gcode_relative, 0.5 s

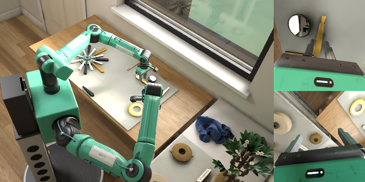R 477 -282 1110, 1 1 -100, 22 98 1, 110. L 681 223 822, 1 0 -100, -92 -39 0, 31. Base. Camera 12 -1039 2317, 29 59 -75, 92 -38 6

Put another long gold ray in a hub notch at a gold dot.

T2 G91 G1 X0.7 Y0.0 Z-18.4
